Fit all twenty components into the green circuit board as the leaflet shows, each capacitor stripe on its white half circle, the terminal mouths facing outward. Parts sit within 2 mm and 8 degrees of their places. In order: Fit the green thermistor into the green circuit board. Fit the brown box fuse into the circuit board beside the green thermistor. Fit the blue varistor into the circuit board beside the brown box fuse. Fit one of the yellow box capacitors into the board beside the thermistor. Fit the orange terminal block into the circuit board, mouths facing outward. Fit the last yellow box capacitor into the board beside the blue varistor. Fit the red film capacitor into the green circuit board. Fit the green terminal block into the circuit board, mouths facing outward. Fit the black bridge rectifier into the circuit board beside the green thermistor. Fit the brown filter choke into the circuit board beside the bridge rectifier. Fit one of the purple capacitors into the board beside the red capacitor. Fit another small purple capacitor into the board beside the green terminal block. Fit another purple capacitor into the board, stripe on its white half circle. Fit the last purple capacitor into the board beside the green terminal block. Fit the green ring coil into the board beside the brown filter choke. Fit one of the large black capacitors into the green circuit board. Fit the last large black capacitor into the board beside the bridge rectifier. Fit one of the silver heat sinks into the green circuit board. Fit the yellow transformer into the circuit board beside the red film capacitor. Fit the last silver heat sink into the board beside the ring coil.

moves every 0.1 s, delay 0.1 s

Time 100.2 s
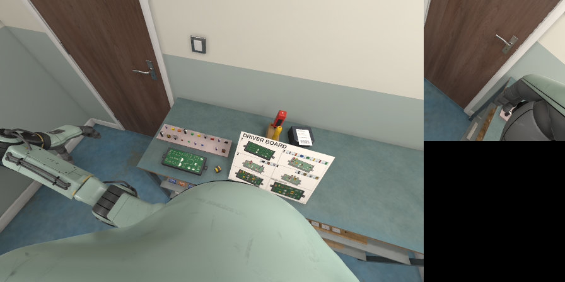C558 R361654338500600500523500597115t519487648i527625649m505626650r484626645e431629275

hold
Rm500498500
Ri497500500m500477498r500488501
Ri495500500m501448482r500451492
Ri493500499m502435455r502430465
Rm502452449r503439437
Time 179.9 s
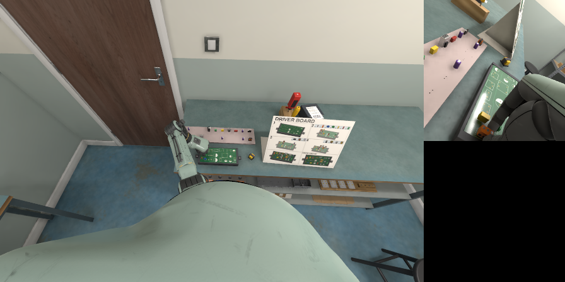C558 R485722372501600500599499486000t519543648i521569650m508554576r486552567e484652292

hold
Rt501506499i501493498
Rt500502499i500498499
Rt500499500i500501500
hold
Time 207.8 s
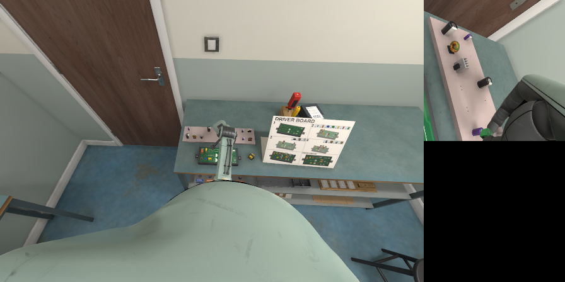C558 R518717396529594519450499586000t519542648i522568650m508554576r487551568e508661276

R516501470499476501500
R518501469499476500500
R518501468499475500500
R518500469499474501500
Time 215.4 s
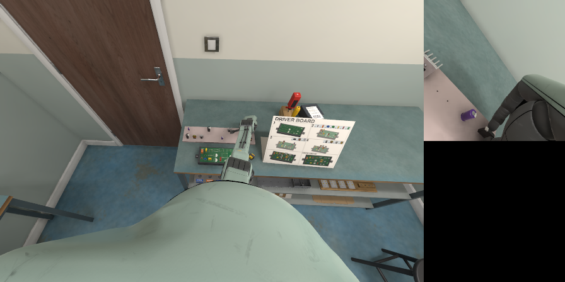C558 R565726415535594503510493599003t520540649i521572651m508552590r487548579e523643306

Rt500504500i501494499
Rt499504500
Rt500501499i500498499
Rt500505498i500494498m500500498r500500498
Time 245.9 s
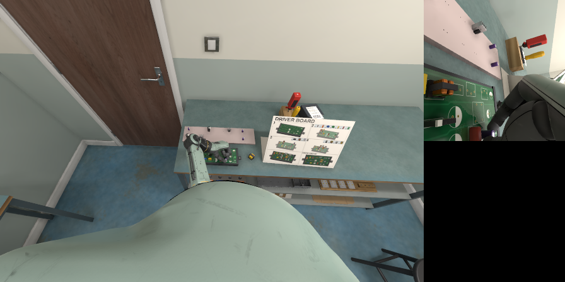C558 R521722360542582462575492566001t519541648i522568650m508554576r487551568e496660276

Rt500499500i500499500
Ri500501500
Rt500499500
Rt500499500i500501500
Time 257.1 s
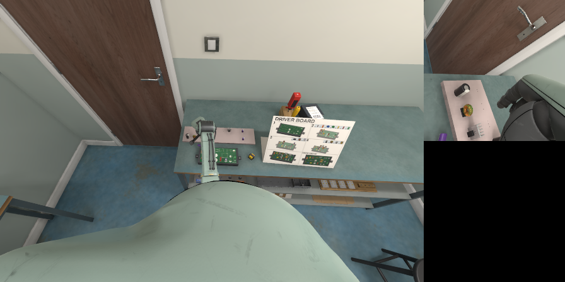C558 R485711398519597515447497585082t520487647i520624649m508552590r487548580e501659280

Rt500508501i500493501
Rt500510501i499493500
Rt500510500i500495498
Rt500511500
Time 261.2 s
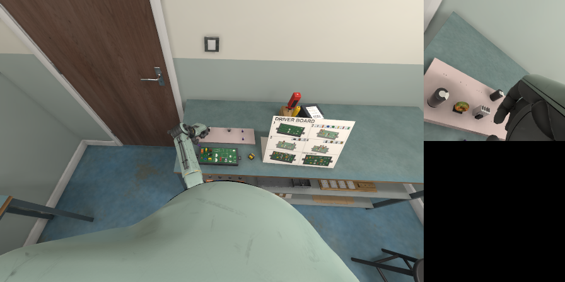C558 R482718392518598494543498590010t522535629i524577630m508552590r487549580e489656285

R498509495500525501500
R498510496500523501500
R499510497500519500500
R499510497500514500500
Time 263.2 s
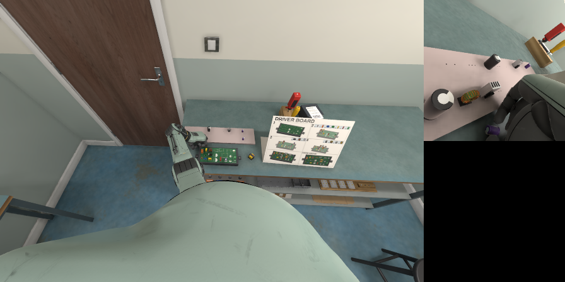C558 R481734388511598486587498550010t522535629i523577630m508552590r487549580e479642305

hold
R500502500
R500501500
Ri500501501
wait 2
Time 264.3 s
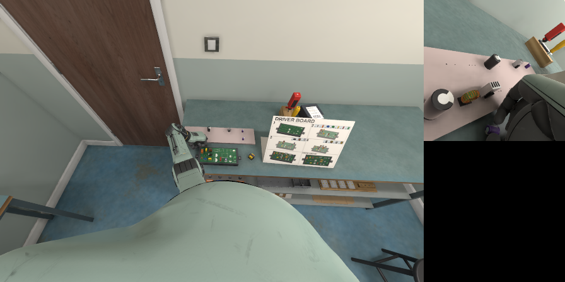C558 R481734388510598486587498550007t522538628i524575630m508552588r487549579e479643304

R500500500t500503500m500500496r500500497
Rt500501501m500500496r500500497
Rt500499501i500501501m500500496r500500497
R500501500t500499501r500501497
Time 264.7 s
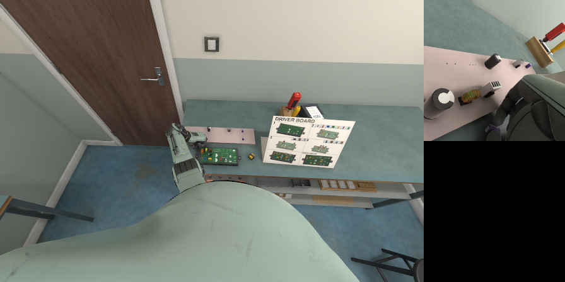C558 R481734388510598485587498550002t523541627i524572629m508552583r487549574e479643304

Rt499497501i499503502m500500507r500500506
R500500500i499504502
Rm500500507
hold
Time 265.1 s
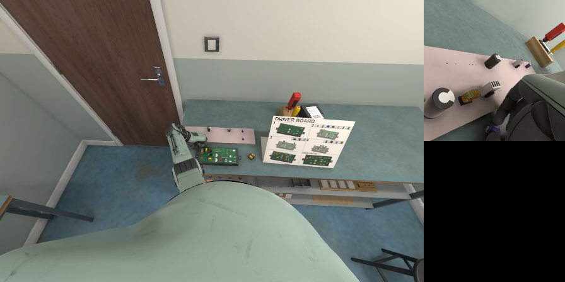C558 R481734388510598486587498550005t522539628i524574630m508552588r487548578e479643304

Rm500500501r500500501
Rm500500501
Rt500501500
Rt500505500i500497500
Ri500495500
hold
Rt500503500i500495500
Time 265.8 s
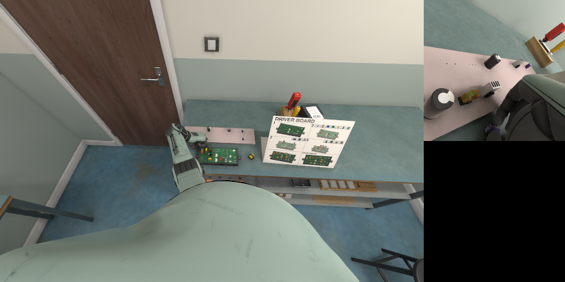C558 R481734388510598486587498550000t522542629i524571631m508552589r487549580e479643304

Ri501495500
Rt500498500i500499500
R500501500t501500499i501497498m500500499r500500498
Rm500500496r500500496
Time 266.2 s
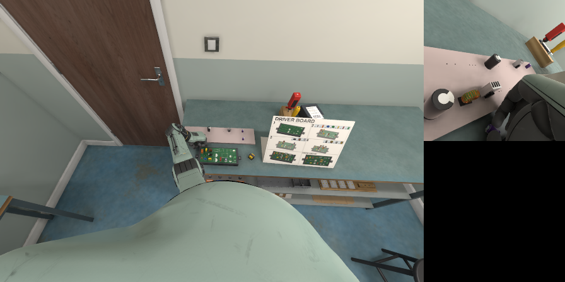C558 R481734388510598485586498550000t522542629i524569632m508552589r487549580e479643304

R500501500t500503499
Rm500500496r500500496
R500501500m500500497r500501497
Ri500497499m500500497
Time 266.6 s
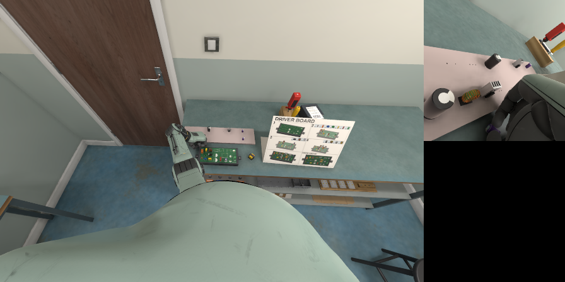C558 R481734388510598486587498550000t522542629i525569631m508552585r487549575e479642304

Rm500501497r500501498
Rt501504499m500501497r500501498
Ri501496498m500501497r500501497
Rm500500497
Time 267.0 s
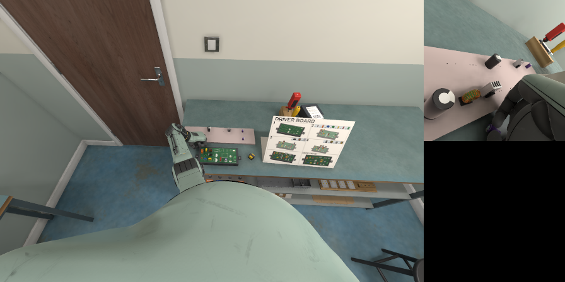C558 R481734388510598486587498550000t522542629i524569631m508553581r487550572e479642304

Rr500500498
hold
R500500500
hold
R500499500
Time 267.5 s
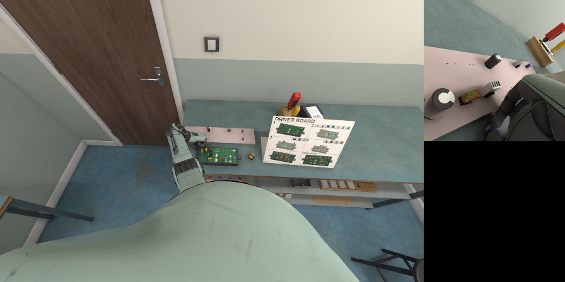C558 R481734388510598486587498550000t522542629i525569631m508553579r487550570e479642304

R500497500t500503499i500497499
R500494500t500502499m500500501r500500501
R500491500m500500502r500500502
R500488500m500500503
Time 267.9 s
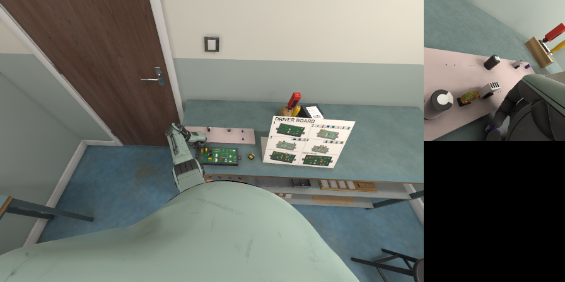C558 R481733388510598485586498550000t522542629i524569631m508553579r487550570e480643303

R500487500r500499502
R501488499
R500492500
hold
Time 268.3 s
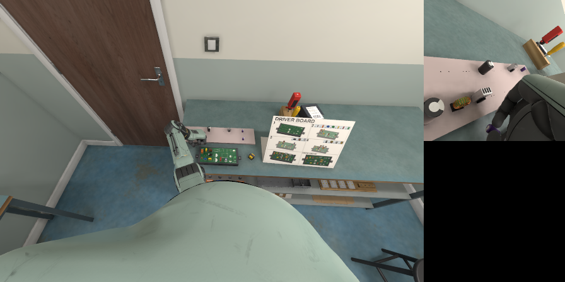C558 R481728388510598486586498550000t522542629i524569631m508553581r487549572e481646300

hold
R500499500
R499497500500497500500
R498496499500492500500
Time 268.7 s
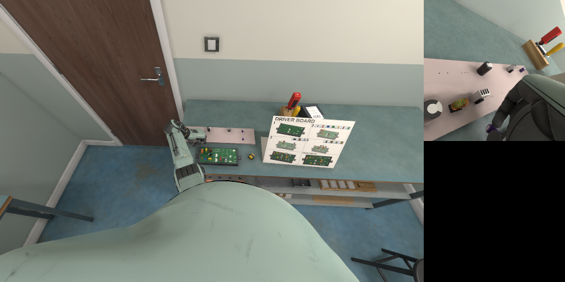C558 R480727388510598485586498550000t522542629i524569631m508553582r487549572e481646300

R497497497500487500500
R496498496500482500500
R495499495500477500500
R494500495500474500500
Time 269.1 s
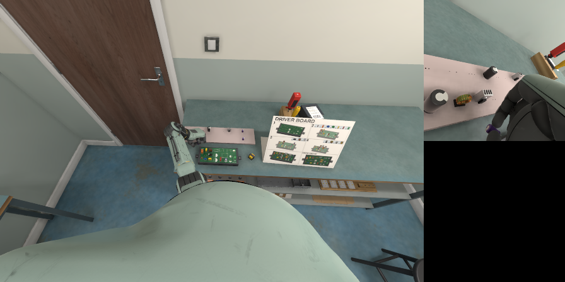C558 R479725387513598487575499566000t522542629i524569631m508553582r487549572e483651293

R494501495501474500500t500503498
R494501495501474500500t501504498i501496498m500500499r500501499
R494501495500474500500m500500498
R494500495500474501500r500501498
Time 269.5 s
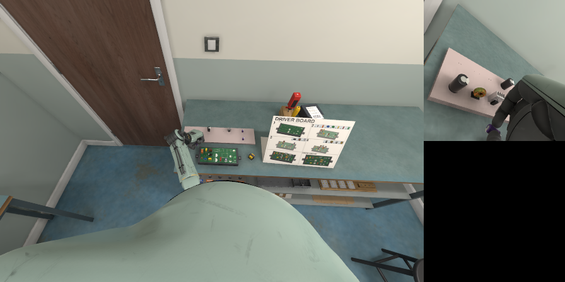C558 R477725385518598494543498590000t522542629i524569631m508553581r487549572e489658280

R494500495500474501500m500500498
R494500495500473501500t500505498r500500498
R494501495500473501500m500500498
R494501495500474501500
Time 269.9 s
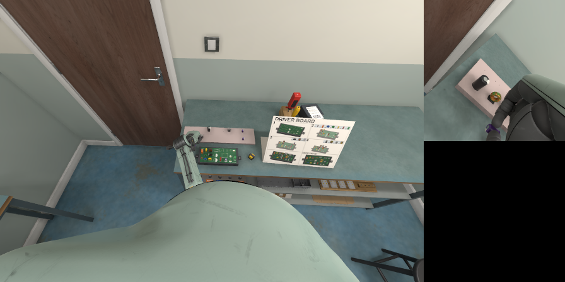C558 R474725383519598501503499600000t523542629i525569631m508553579r487550570e494662271

R495501495500475501500
R495500496500475501500
R495501495500475500500
R495500496500475501500
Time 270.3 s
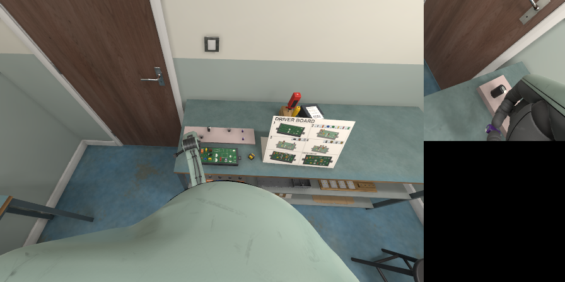C558 R471725382517598508464499593000t522542629i525569631m508553578r487550569e498663267

R495500496499474501500
R495500496499474501500
R495500496500474501500
R495501496499473500500
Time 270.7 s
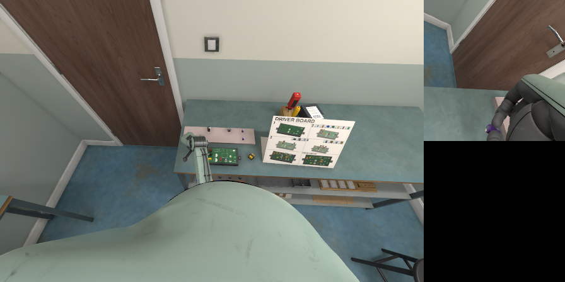C558 R468725380512598514431498572000t522542629i525569631m508553578r487550569e500663269

R495501495499473500500
R495500496499474501500
R495501496499474501500
R495500496499473500500
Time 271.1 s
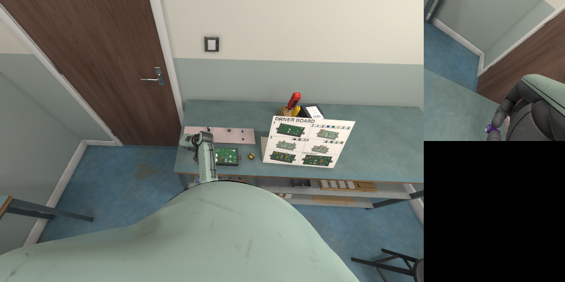C558 R466725378506598518408498538000t522542629i525569631m508553578r487550569e501661275

R495503496498474500500
R495506496498476500500
R496511497499481500500
R497515498499487500500
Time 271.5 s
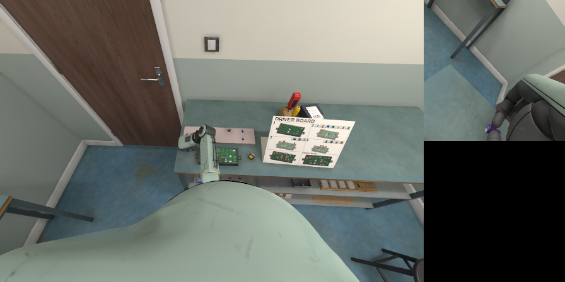C558 R463727376499598519400499499000t522542629i525569631m508553578r487550569e501657286

R499516499499493500500
R500512499
R500508500t501503499r500501500
R500505500500500500500t501502499i500497498m500500501r500500501
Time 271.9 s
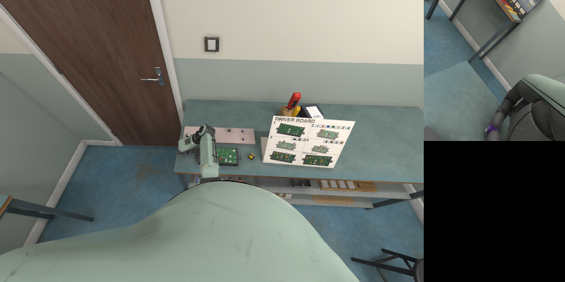C558 R462733376496598518401499487000t522542629i525569631m508553578r487550569e500654292

Rt501503499m500500503r500500502
hold
Rm500500503r500499502
hold
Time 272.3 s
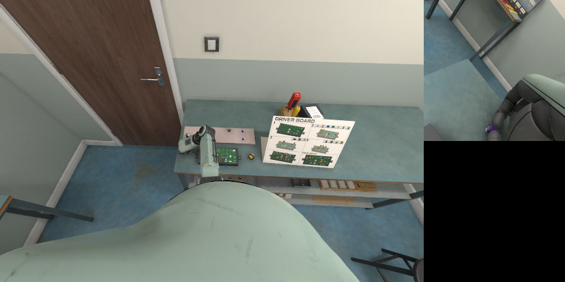C558 R462734376496598518401499487000t522542629i524569631m508553580r487550571e500653293

hold
Rt500501500i500499500
Rt500499500i500501500m500500499r500501499
hold
Rt500498500i500501500
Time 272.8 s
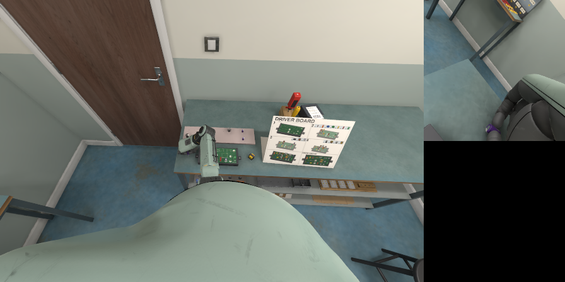C558 R462734376496598518401499487000t522542629i524569631m508553581r487550572e500653293

Ri500502500
Rt500497500i499503500
Rt500494500i499507500m500500502r500499502
Rt500495500m500500505r500498505
Rt500497500m500500507r500499506
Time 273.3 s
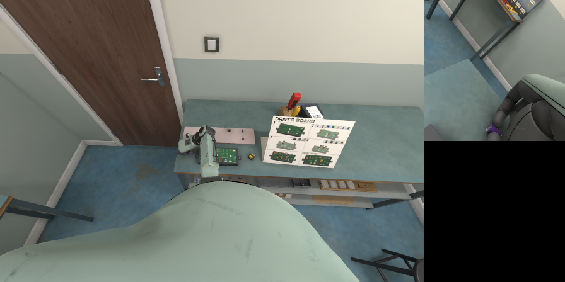C558 R462735376496598518401499487006t522538629i524573631m508553581r487550572e500653292

Rm500500506r500499505
Rr500500503
Rm499500502r500500502
R500495500
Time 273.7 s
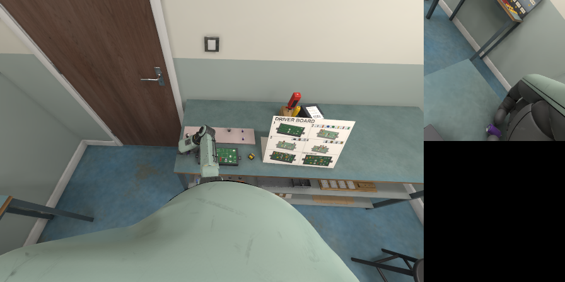C558 R462735376496598518401499487010t522535629i523577631m508553588r487549578e500653292

R500488500r500500501
R500481500m500500501
R500477500
R500486500
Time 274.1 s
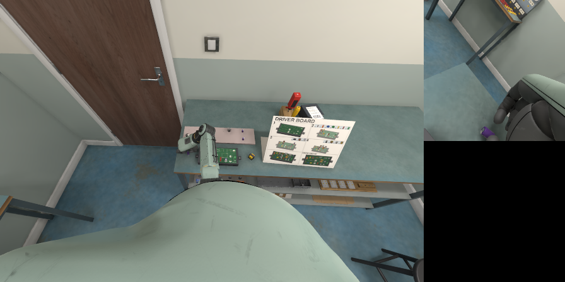C558 R462730376496598518401499487011t522535629i523577631m508552589r487549579e500654291

R500499500
hold
hold
hold
